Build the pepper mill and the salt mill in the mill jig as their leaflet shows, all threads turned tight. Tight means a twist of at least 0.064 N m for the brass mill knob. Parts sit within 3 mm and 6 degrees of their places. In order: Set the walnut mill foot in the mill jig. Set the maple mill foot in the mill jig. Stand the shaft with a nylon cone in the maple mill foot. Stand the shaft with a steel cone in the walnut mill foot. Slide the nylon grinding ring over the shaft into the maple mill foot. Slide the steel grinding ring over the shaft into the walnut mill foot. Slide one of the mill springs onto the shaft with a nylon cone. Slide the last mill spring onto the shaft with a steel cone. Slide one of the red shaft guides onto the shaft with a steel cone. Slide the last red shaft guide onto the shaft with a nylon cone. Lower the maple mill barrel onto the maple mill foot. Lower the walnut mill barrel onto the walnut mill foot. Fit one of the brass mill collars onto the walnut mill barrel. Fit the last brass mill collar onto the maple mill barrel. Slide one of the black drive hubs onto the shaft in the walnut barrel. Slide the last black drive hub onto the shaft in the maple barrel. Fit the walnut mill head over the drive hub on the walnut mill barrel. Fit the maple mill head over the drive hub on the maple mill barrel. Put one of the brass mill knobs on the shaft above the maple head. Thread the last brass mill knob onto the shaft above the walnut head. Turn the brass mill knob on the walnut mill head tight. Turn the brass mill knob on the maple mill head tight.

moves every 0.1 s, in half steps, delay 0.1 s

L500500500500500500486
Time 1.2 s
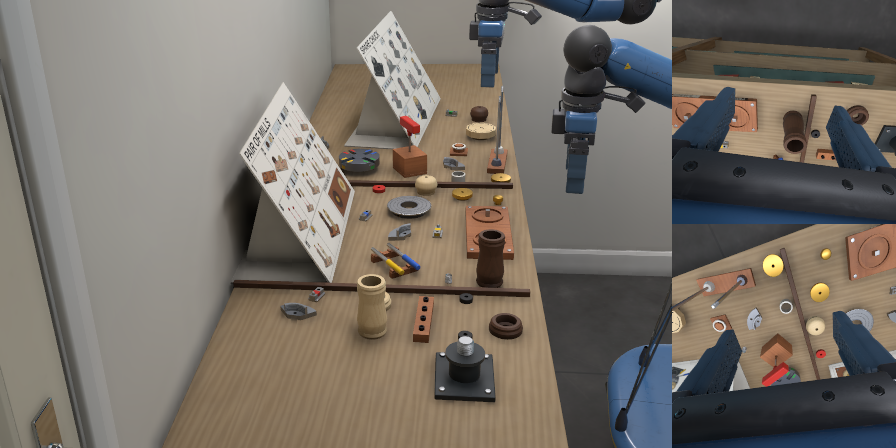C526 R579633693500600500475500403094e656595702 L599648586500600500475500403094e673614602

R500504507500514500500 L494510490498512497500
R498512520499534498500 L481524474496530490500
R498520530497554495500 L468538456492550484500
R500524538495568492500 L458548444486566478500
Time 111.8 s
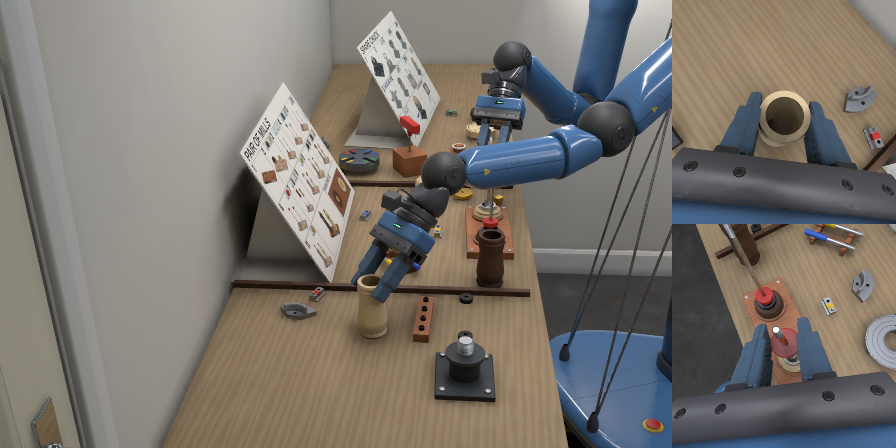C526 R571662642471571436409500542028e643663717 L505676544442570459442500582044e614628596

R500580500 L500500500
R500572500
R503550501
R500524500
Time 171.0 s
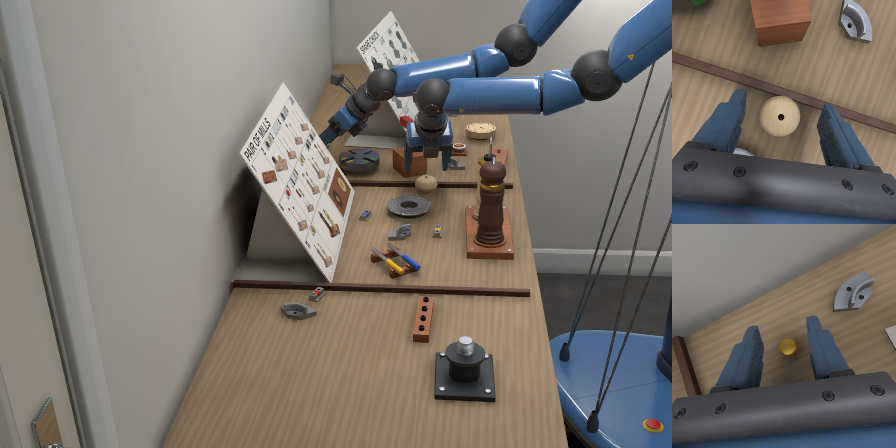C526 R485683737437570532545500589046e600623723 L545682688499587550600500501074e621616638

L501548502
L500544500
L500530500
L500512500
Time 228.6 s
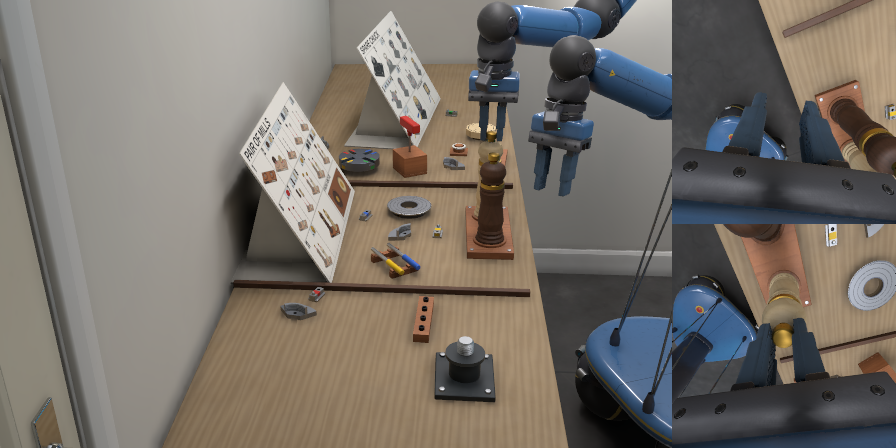C526 R573649644500600500406500535021e635601694 L589653586490599489423500563036e666621618

R500500500500524500500
hold
hold
hold
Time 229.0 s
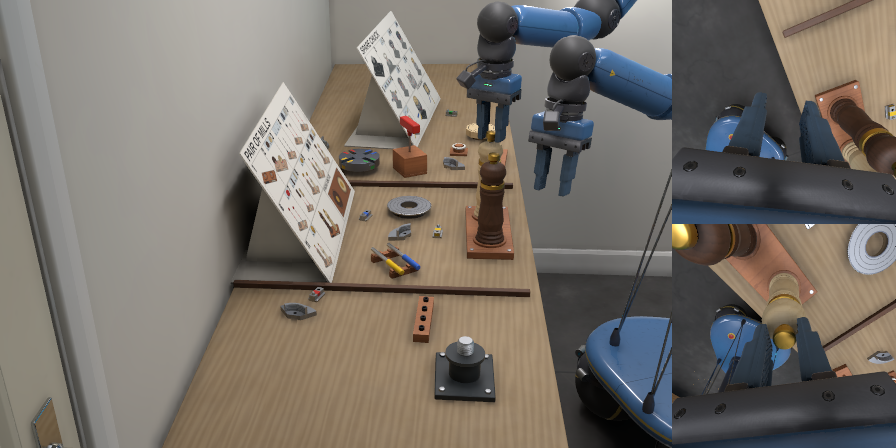C526 R573649644500600500421500562028e635601694 L589653586490599489423500563036e666621618

hold
hold
R500498500500450500500
R500498500500400500500
R501500502500384500500
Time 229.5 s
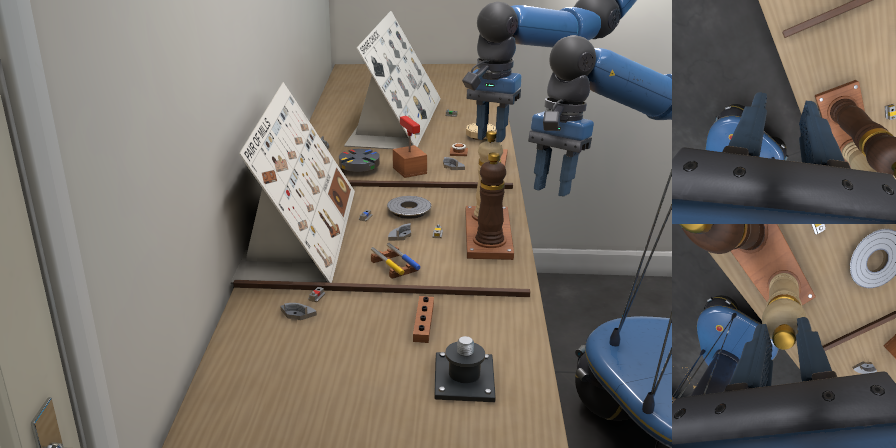C526 R573649644500600500408500539028e634601694 L589653586490599489423500563036e666621618

R503500501500382500500
R500500500500382500500
R500500500500382500500
R500498500500382500500
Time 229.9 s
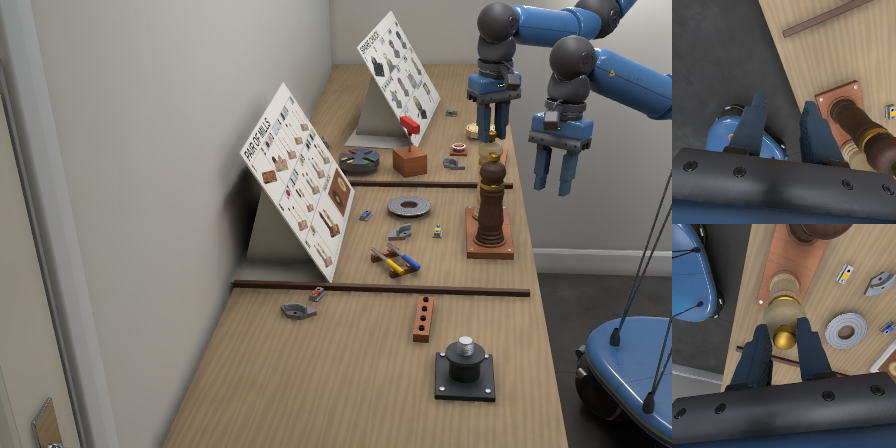C526 R573649644500600500412500453028e635601694 L589653586490599489423500563036e666621618

R502498499500380500500
R500500500500382500500
R501500502500382500500
R501498502500382500500
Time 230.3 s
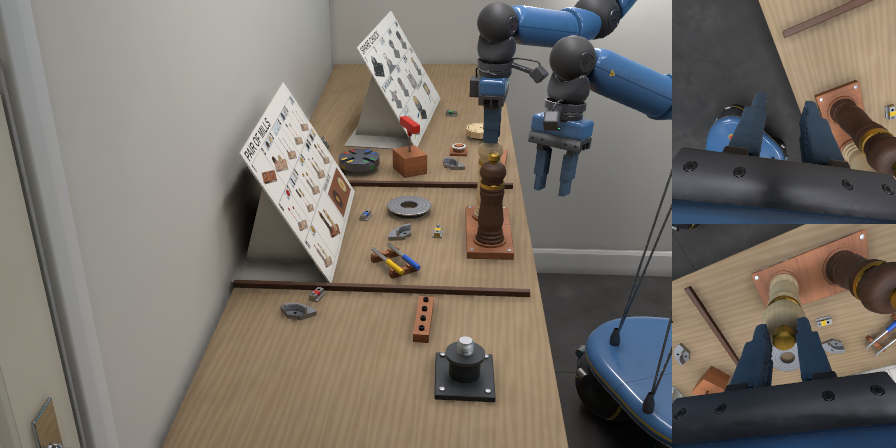C526 R573649644500600500482500402028e635601694 L589653586490599489423500563036e666621618

R500500500502382499500
R500500500500382500500
R502498499500380500500
R501498502500380500500
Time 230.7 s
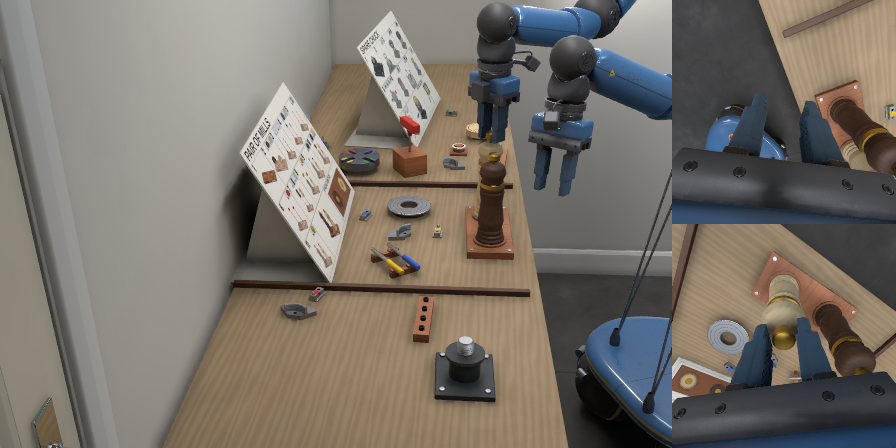C526 R573649644500600500566500425028e634601694 L589653586490599489423500563036e666621618

R500500500500382500500
R500500500500382500500
R500498500500382500500
R500498500500382500500
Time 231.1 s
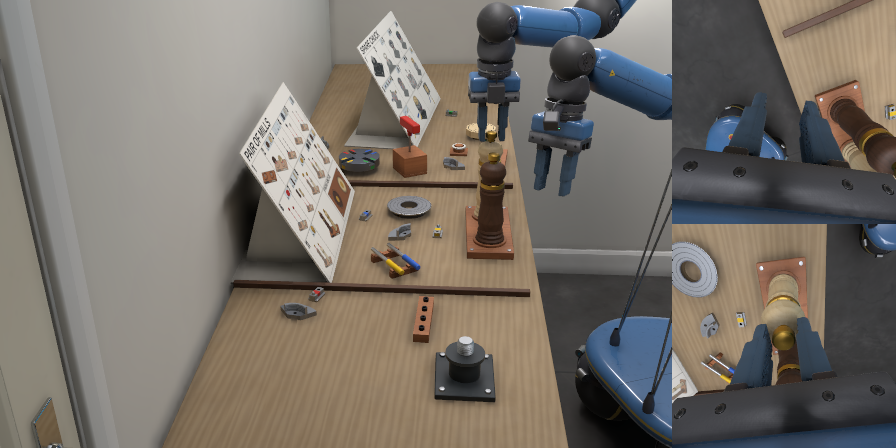C526 R573649644500600500600500505028e634600694 L589653586490599489423500563036e666621618

R500500500500380500500
R503500501500380500500
R503498501500382500500
R500498500500382500500
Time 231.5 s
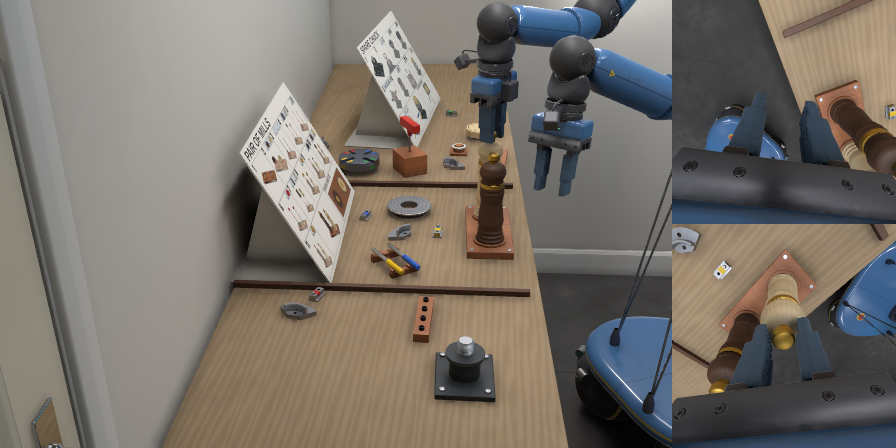C526 R573649644500600500558500582028e634600694 L589653586490599489423500563036e666621618

R500500500500382500500
R500500500500382500500
R500500500500390500486
R500498500500432500500
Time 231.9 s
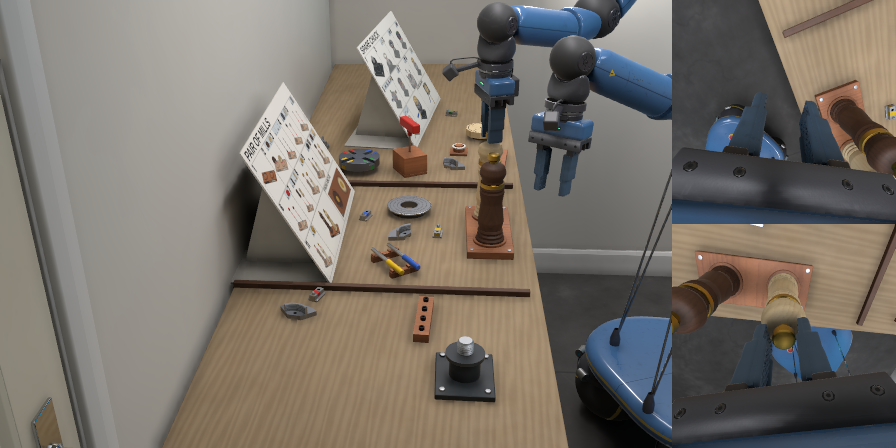C526 R573649644500600501473499596028e634600694 L589653586490599489423500563036e666621618

R500498500500476500500
hold
hold
hold
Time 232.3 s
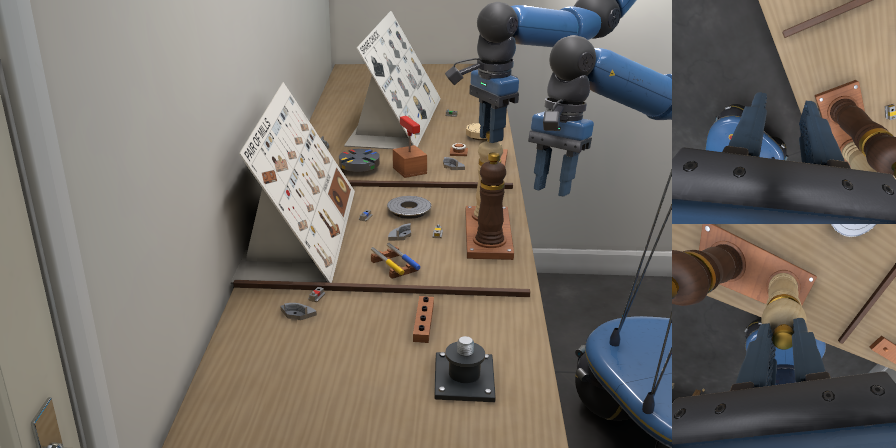C526 R573649644500600501454499589021e634600694 L589653586490599489423500563036e666621618

R501500502500508500500
R501500502500550500490
R500500500500594500500
R500500500500614500500
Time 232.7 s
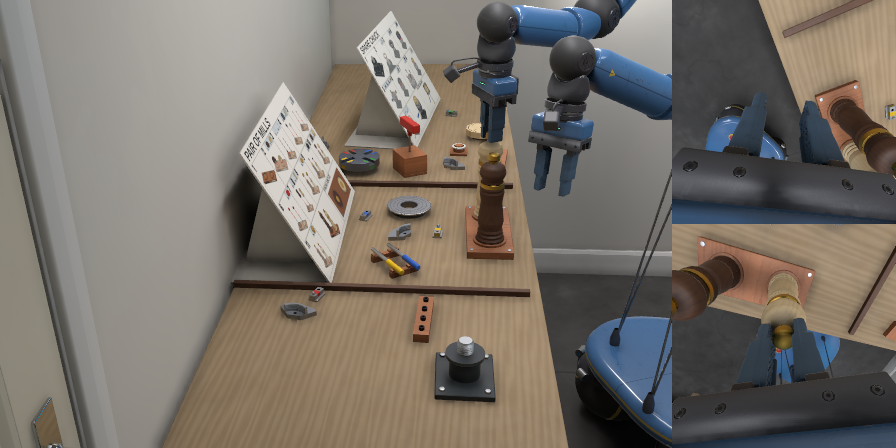C526 R573649644500600500479500598021e634600694 L589653586490599489423500563036e666621618

R501500502500618500500
R501500502500620500500
R500500500500618500500
R502500499500618500500
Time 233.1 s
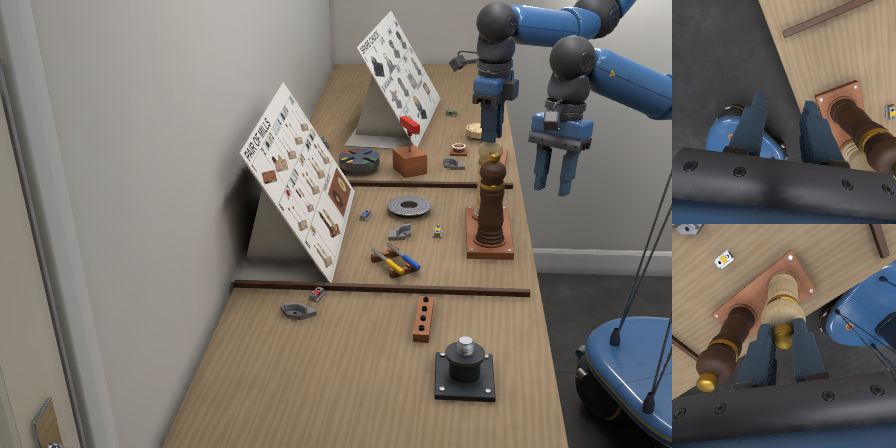C526 R573649644500600500563500578021e634601694 L589653586490599489423500563036e666621618

R502500499500620500500
R501500502500618500500
R501500502502618499500
R500500500502618499500
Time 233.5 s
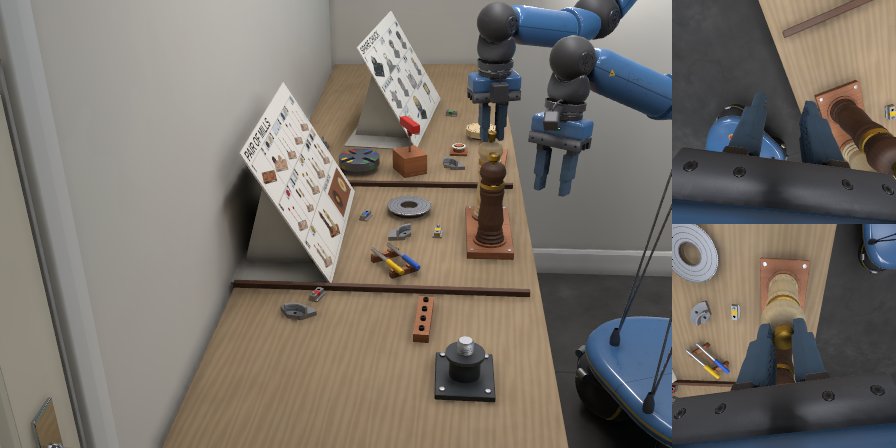C526 R573649644500600500600500499021e635601694 L589653586490599489423500563036e666621618

R500500500500620500500
R501500502500620500500
R501500502500618500500
R501500502500618500500
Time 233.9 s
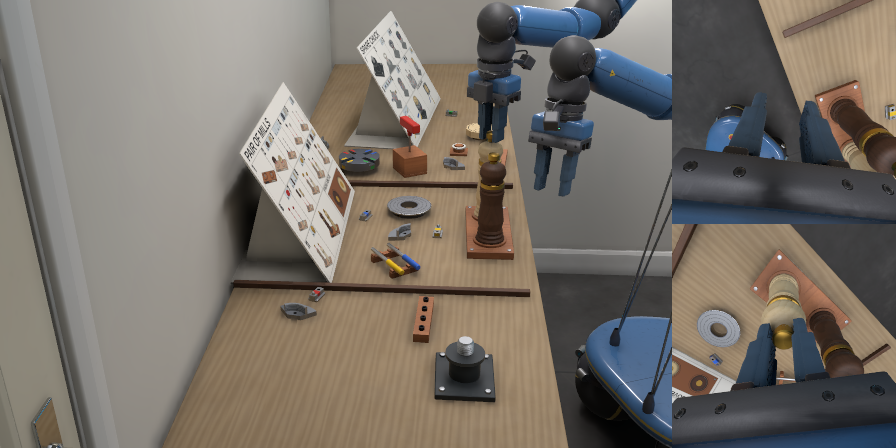C526 R573649644500600500561500421021e634601694 L589653586490599489423500563036e666621618

R502500499502618499500
R502500499502618499500
R501500502500618500500
R501500502500620500500
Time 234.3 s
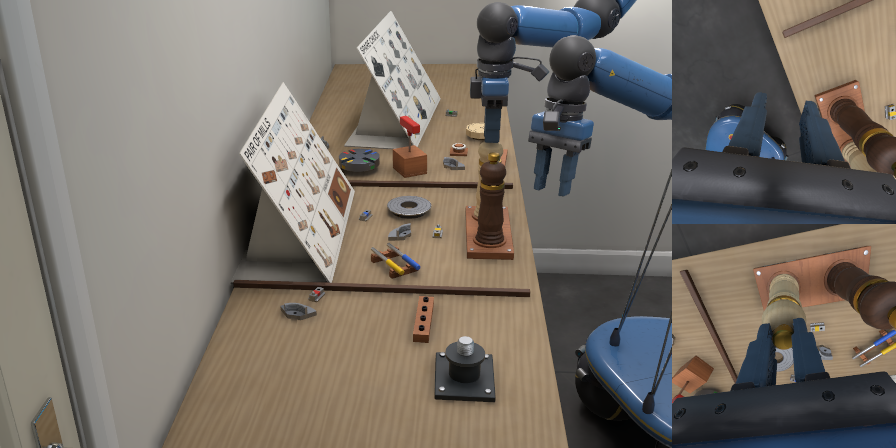C526 R573649644500600500476500403021e634600694 L589653586490599489423500563036e666621618

R501500502500620500500
R501500502502618499500
R501500502502618499500
R501500502502618499500
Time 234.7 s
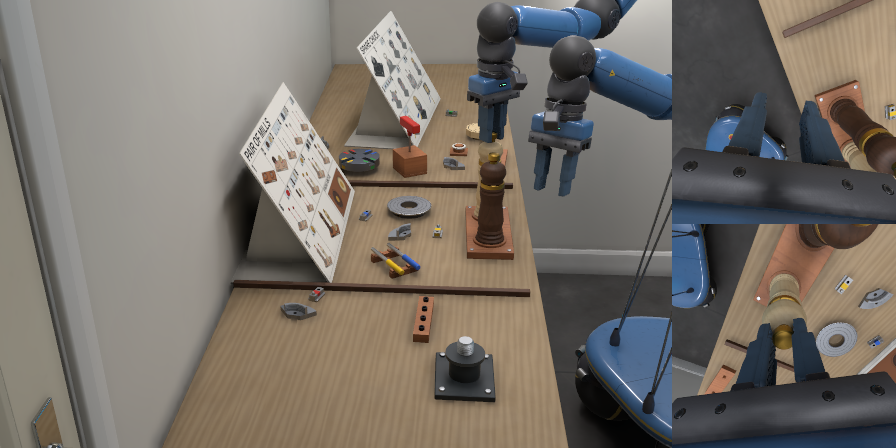C526 R573649644500600500409500458021e635601694 L589653586490599489423500563036e666621618

R503500501500618500500
R502500499500618500500
R500500500500610500510
R500500500500570500507
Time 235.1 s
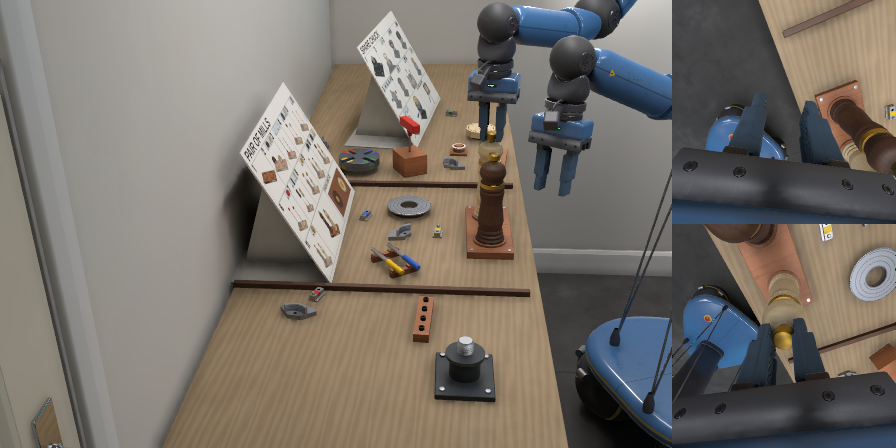C526 R573649644500600500410500544021e635601694 L589653586490599489423500563036e666621618

hold
hold
hold
R501498502500500500500
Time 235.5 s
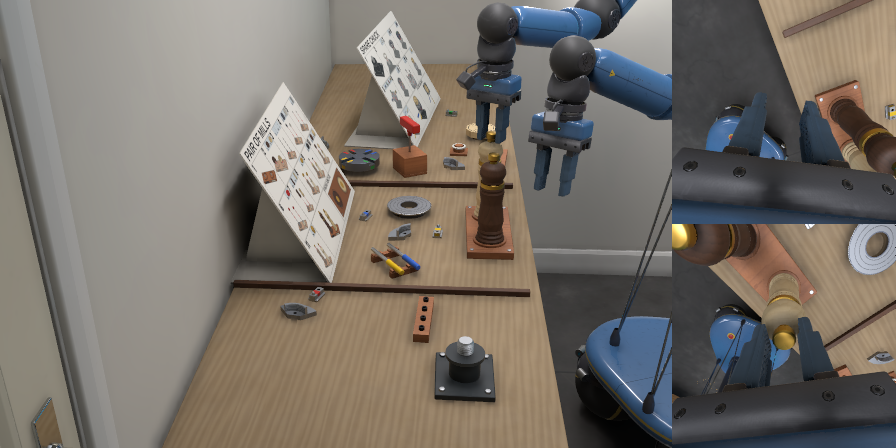C526 R573650644500600500421500562028e635601694 L589653586490599489423500563036e666621618

hold
hold
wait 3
R502500499500450500500
R502500499500400500500
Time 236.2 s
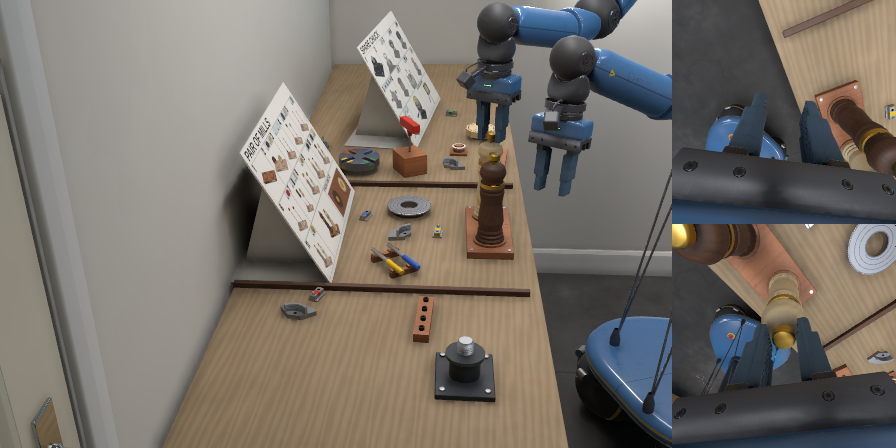C526 R573649644500600500418500558028e635601694 L589653586490599489423500563036e666621618

R500498500500384500500
R500498500500382500500
R500500500500380500500
R500500500500380500500
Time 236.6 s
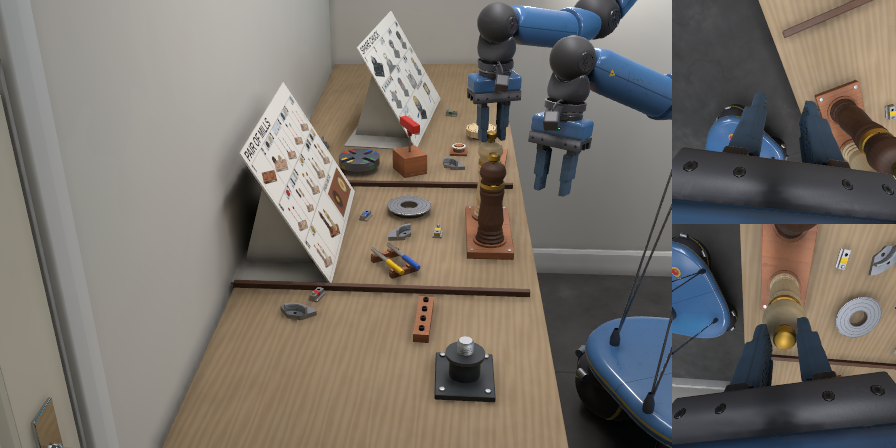C526 R573649644500600500404500474028e635601694 L589653586490599489423500563036e666621618

R501500502500382500500
R501498502500382500500
R500498500500382500500
R500498500500382500500
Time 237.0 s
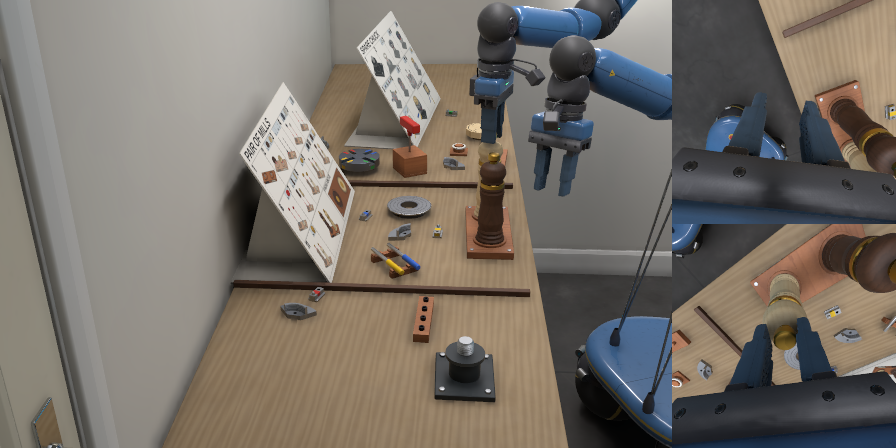C526 R573649644500600500461500408028e635601694 L589653586490599489423500563036e666621618

R500500500502382499500
R500500500502382499500
R502498499500382500500
R502498499500382500500
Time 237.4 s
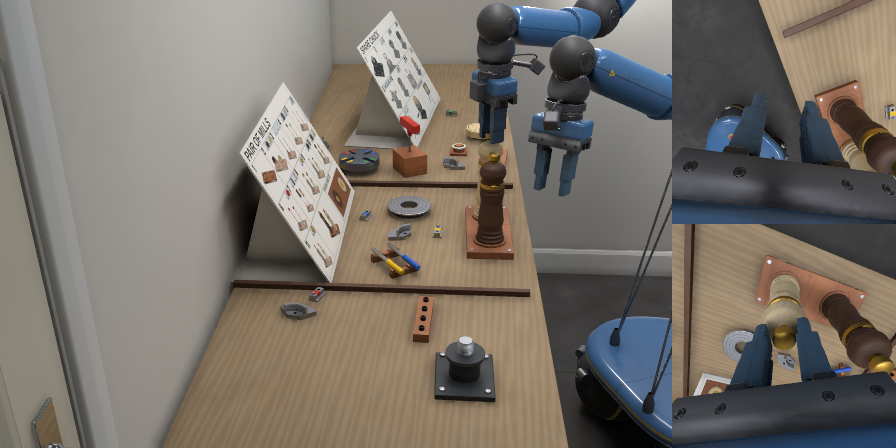C526 R573649644500600500547500412028e634600694 L589653586490599489423500563036e666621618

R501500502500382500500
R501500502500380500500
R500500500500380500500
R500500500500382500500
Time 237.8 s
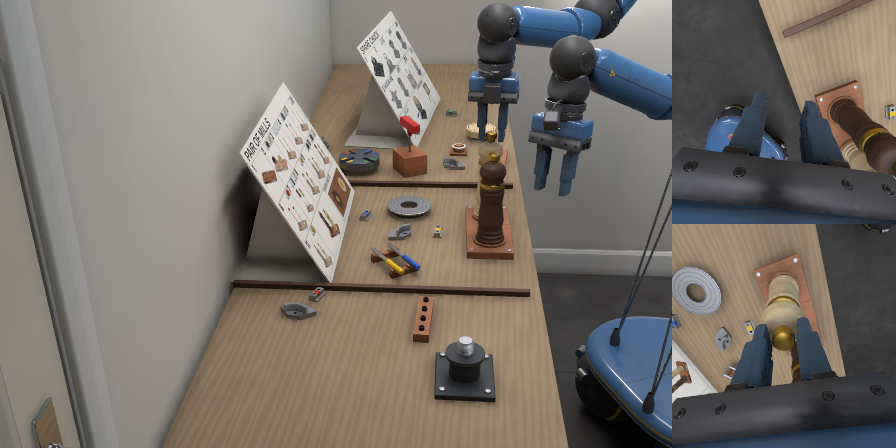C526 R573649644500600500599500483028e635601694 L589653586490599489423500563036e666621618

R500498500500382500500
R500498500500382500500
R500498500500382500500
R501500502500382500500
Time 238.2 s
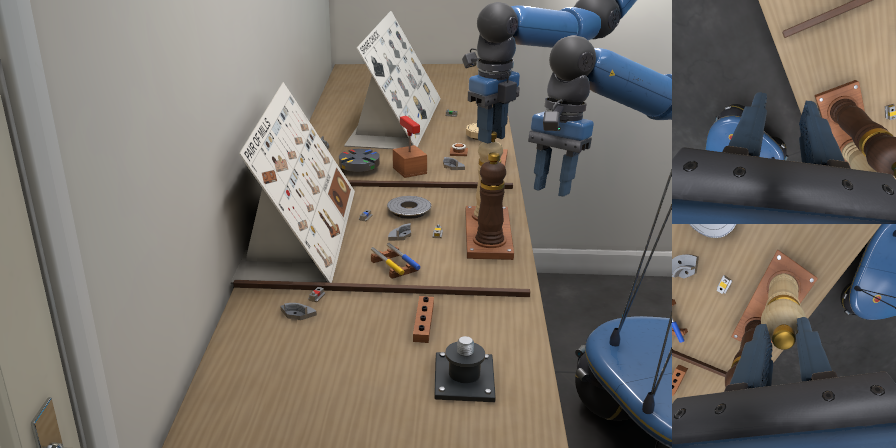C526 R573649644500600500575500566028e635601694 L589653586490599489423500563036e666621618

R501500502500382500500
R502500499500382500500
R502500499500382500500
R500498500500390500486
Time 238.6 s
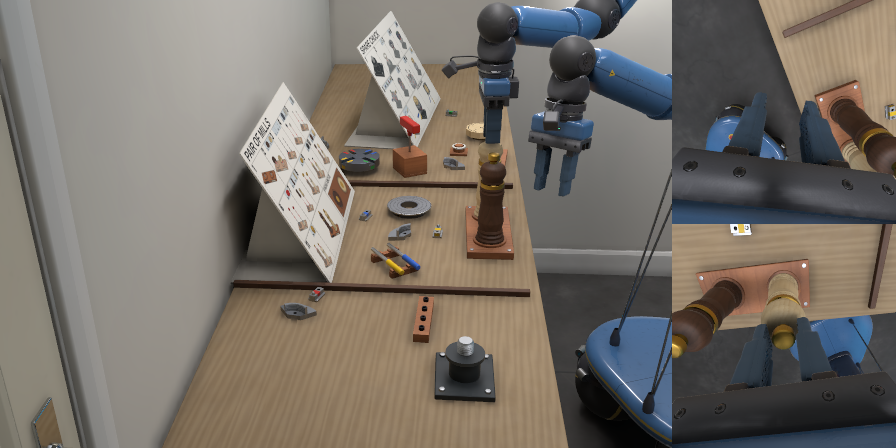C526 R573649644500600500495500600028e635601694 L589653586490599489423500563036e666621618

R500498500500430500500
hold
R501500502500496500500
hold
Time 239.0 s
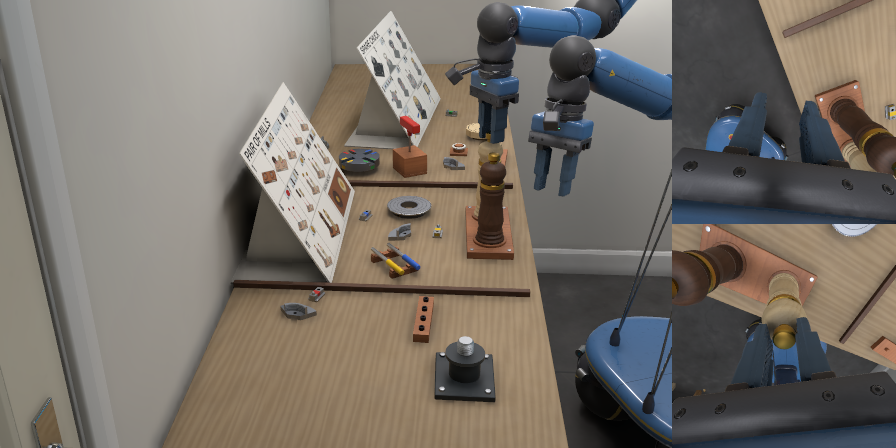C526 R573649644500600500454500589021e635601694 L589653586490599489423500563036e666621618

hold
R500500500500508500500
R500500500500550500500
R500500500500596500490
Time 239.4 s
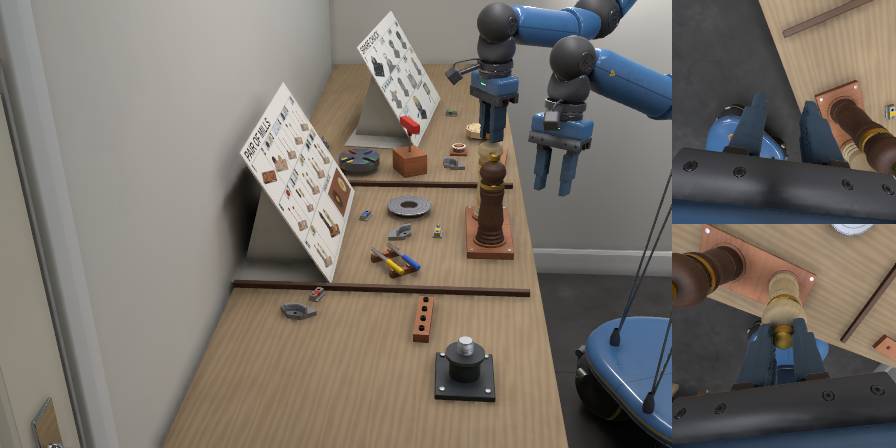C526 R573649644500600500461500592021e635601694 L589653586490599489423500563036e666621618

R500500500500614500500
R501500502500618500500
R501500502500618500500
R500500500502618499500
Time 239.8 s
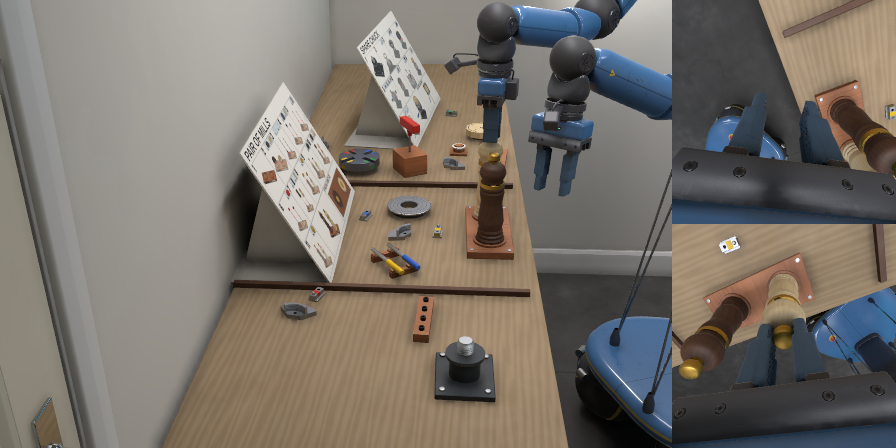C526 R573649644500600500544500590021e635601694 L589653586490599489423500563036e666621618

R500500500502618499500
R503500501500618500500
R503500501500618500500
R501500502502618499500
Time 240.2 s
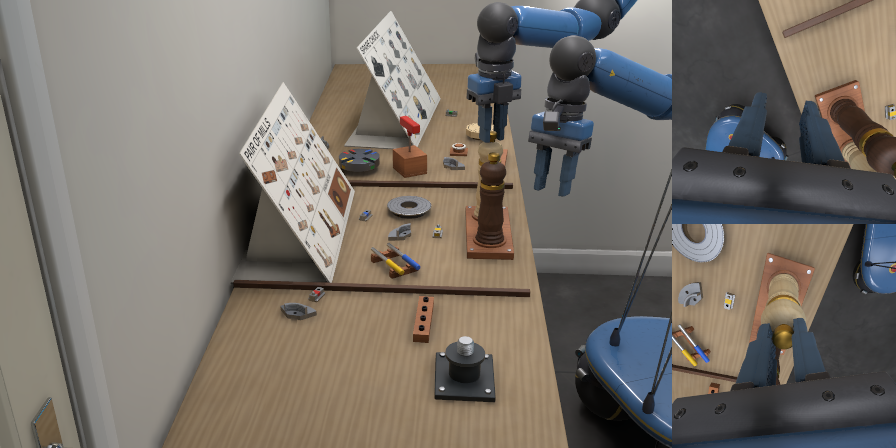C526 R573649644500600500598500522021e635601694 L589653586490599489423500563036e666621618

R500500500502620499500
R500500500500620500500
R503500501500618500500
R501500502500618500500
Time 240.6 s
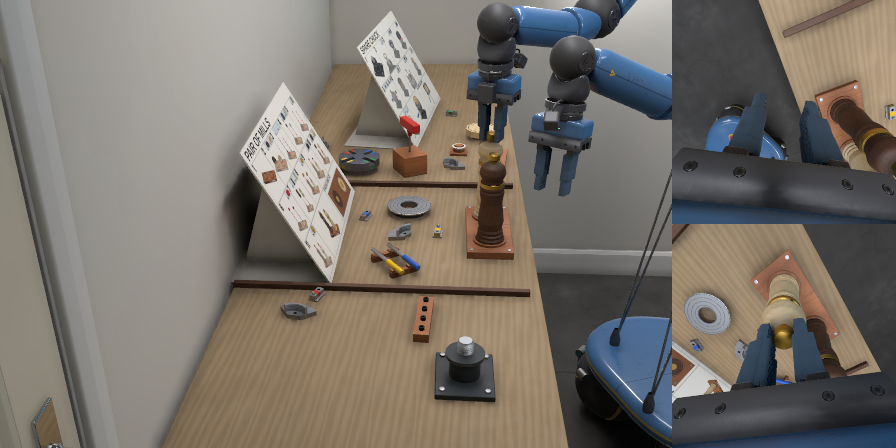C526 R573649644500600500577500437021e635601694 L589653586490599489423500563036e666621618

R500500500500618500500
R500500500500620500500
R501500502500620500500
R501500502500618500500
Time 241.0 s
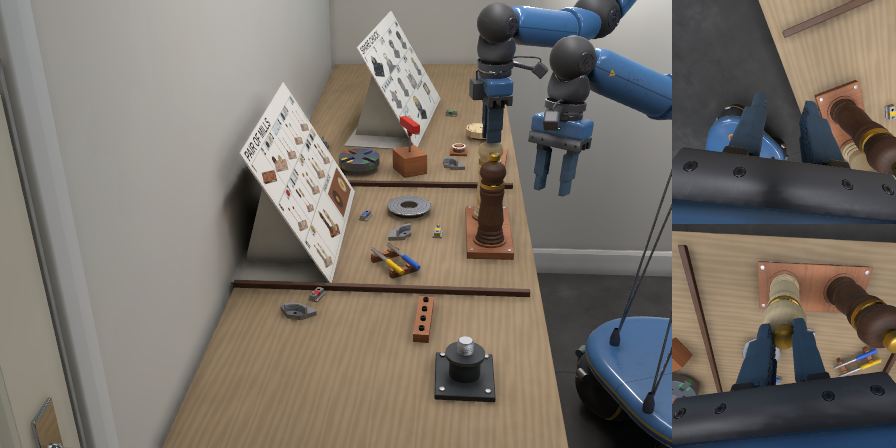C526 R573649644500600500498500400021e634600694 L589653586490599489423500563036e666621618

R500500500500618500500
R500500500500618500500
R501500502500618500500
R501500502500618500500
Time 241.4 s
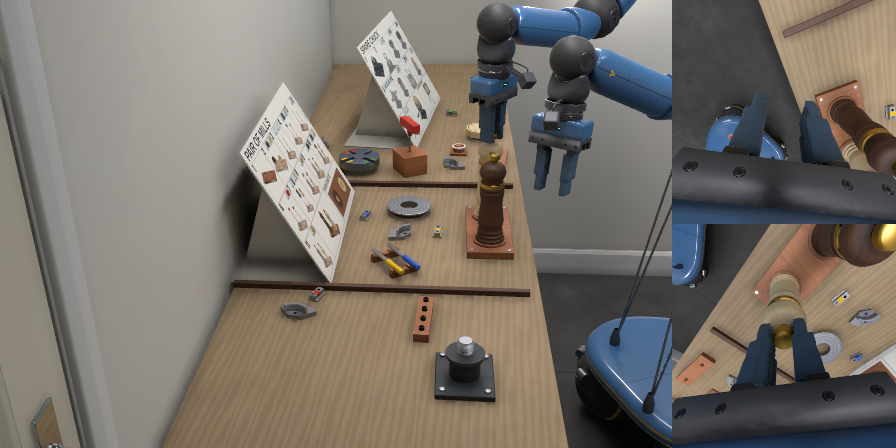C526 R573650644500600500421500439021e634601694 L589653586490599489423500563036e666621618

R500500500500620500500
R502500499502618499500
R502500499502618499500
R501500502500610500510
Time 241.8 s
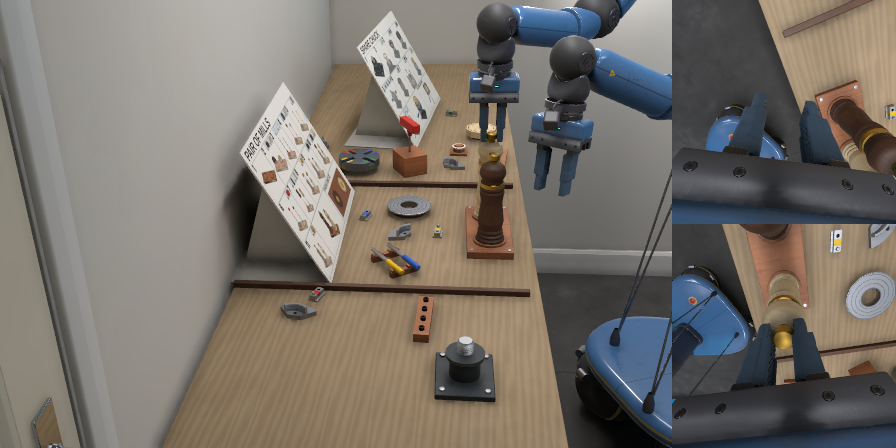C526 R573650644500600500403500524021e634600694 L589653586490599489423500563036e666621618

R501500502500568500507
R500500500500524500500
hold
hold
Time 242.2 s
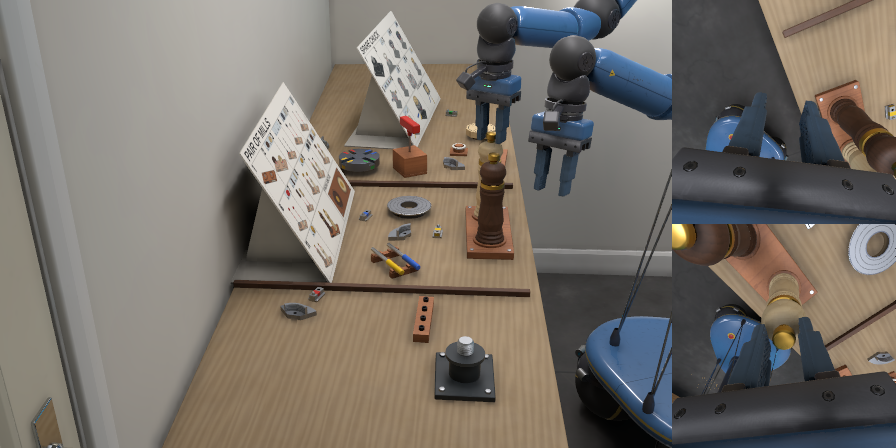C526 R573650644500600500421500562031e635601694 L589653586490599489423500563036e666621618

hold
hold
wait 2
R501498502500450500500
R501498502500400500500
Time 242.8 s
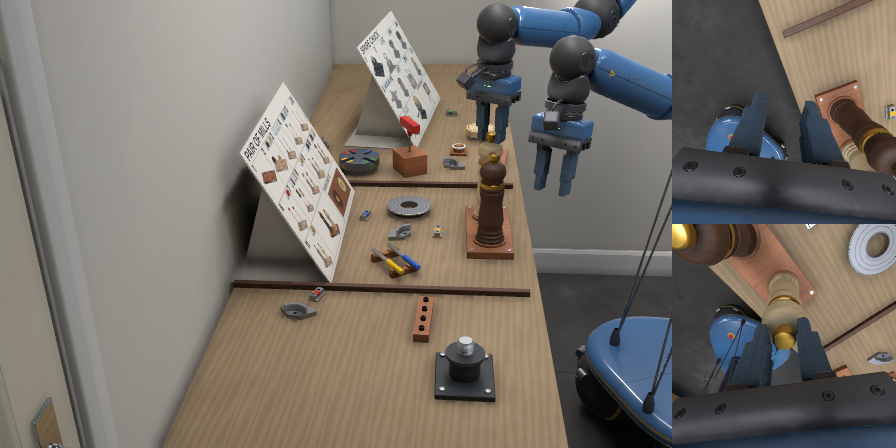C526 R573650644500600500418500558028e634601694 L589653586490599489423500563036e666621618

R502500499500384500500
R502500499500382500500
R500500500500380500500
R501500502500382500500
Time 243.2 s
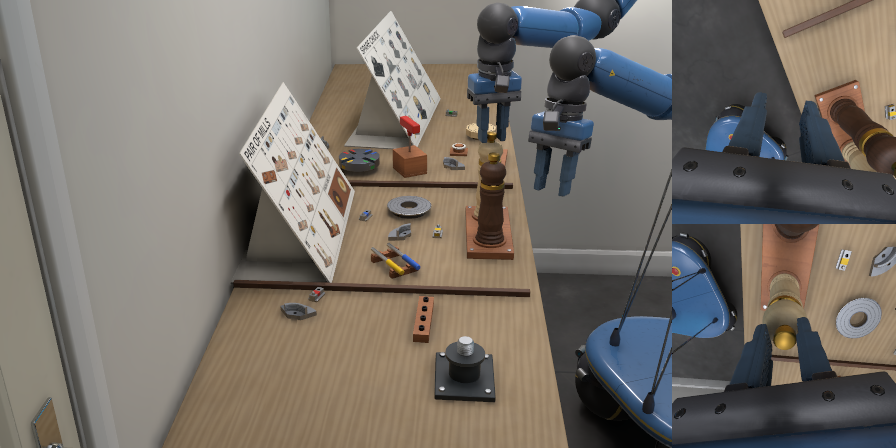C526 R573650644500600500404500473028e635601694 L589653586490599489423500563036e666621618

R501498502500382500500
R500498500500382500500
R500500500500382500500
R500500500500382500500
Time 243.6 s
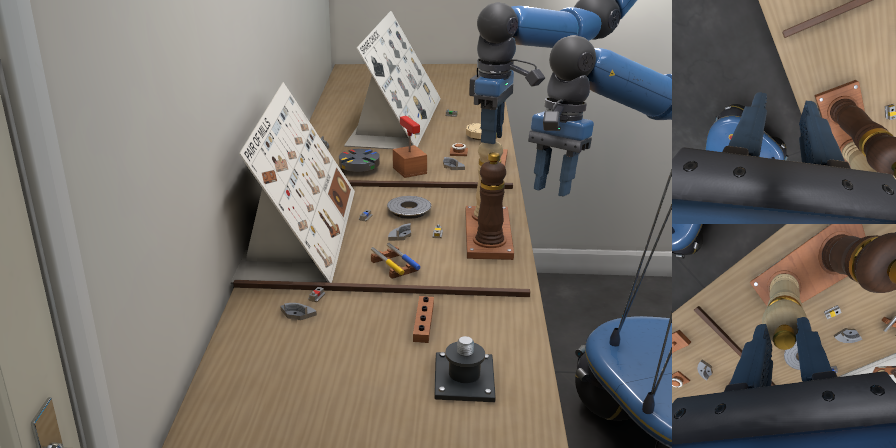C526 R573650644500600500461500408028e635601694 L589653586490599489423500563036e666621618

R500500500500382500500
R500500500500382500500
R501498502500380500500
R501498502500380500500
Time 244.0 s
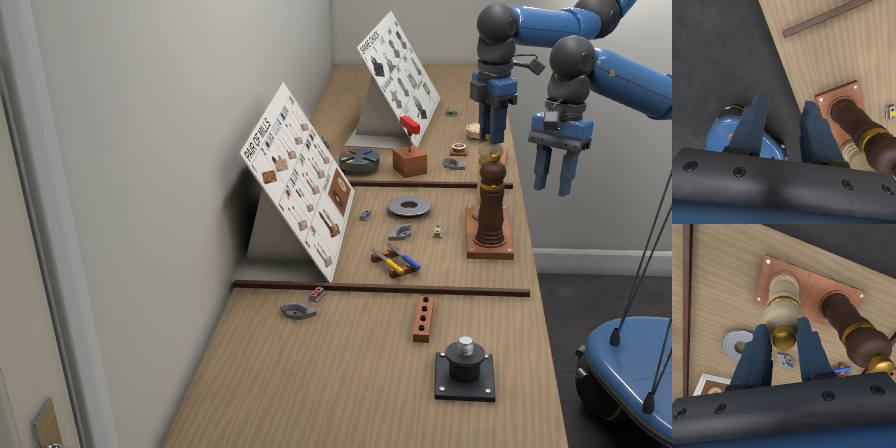C526 R573650644500600500547500412028e635601694 L589653586490599489423500563036e666621618

R502500499500382500500
R502500499500382500500
R500498500500382500500
R500498500500382500500
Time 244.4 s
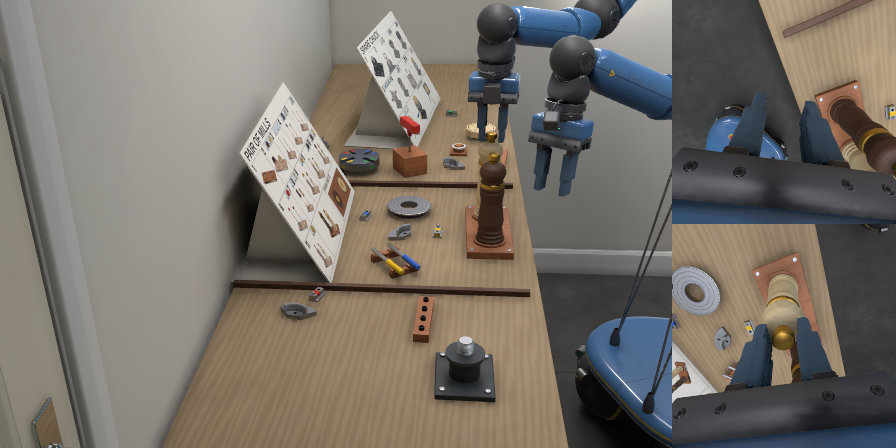C526 R573650644500600500598500483028e635601694 L589653586490599489423500563036e666621618

R500500500500382500500
R501500502500382500500
R501498502500380500500
R500498500500380500500
